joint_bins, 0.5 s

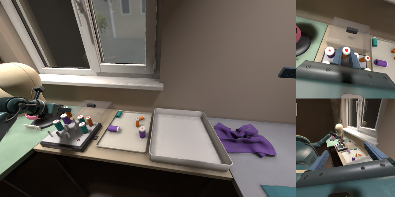R joints 14 52 67 138 -50 83 -4, 235 -274 430, 58 81 -7, 81 -57 17, 110. L joints 37 47 -9 91 -123 71 -6, 611 398 163, 74 -18 -64, -24 -97 0, 21. Torso joints 319. Base. Camera 119 -9 492, 86 -9 -50, -10 -99 0

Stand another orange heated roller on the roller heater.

128 128 128 128 128 128 128 255 123 122 123 117 123 113 122 0 128 128 128 128
